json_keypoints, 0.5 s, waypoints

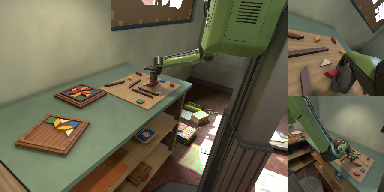R 327 -521 33, 0 -2 -100, 21 -98 2, 13, tips 17 27 107, 17 65 108, 6 44 69, -10 40 61. Base. Camera 246 685 572, 9 -88 -47, -98 -15 9
{"arm": {"points": [327.2, -518.4, 152.9, 324.0, -505.2, 32.5, 330.7, -537.0, 33.2], "thumb": [17.5, 27.0, 106.8], "index": [17.4, 65.1, 108.3], "middle": [6.3, 43.8, 69.1], "ring": [-10.0, 40.1, 60.9]}, "base": [0.0, 0.0, 0.000]}

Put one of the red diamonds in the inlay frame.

{"arm": {"points": [343.0, -530.0, 192.6, 345.2, -528.6, 72.2, 345.3, -548.5, 73.6], "thumb": [17.4, 29.1, 105.4], "index": [17.8, 60.6, 106.7], "middle": [6.3, 43.8, 64.7], "ring": [-10.0, 41.1, 58.4]}}
